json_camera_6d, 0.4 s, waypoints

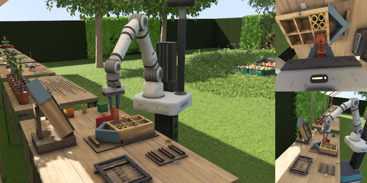R -126 86 1395, 2 96 27, -89 14 -44, 27. Base. Camera 594, -2 -97 -25
{"arm": {"position": [-0.126, 0.086, 1.395], "rotation": [0.463, 0.226, -0.857, -0.886, 0.141, -0.441], "gripper": 0.027}, "base": [0.000, 0.000, 0.000]}

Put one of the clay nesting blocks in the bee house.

{"arm": {"position": [-0.054, 0.091, 1.364], "rotation": [0.506, 0.212, -0.836, -0.862, 0.150, -0.484], "gripper": 0.000}, "base": [0.000, 0.000, -0.001]}
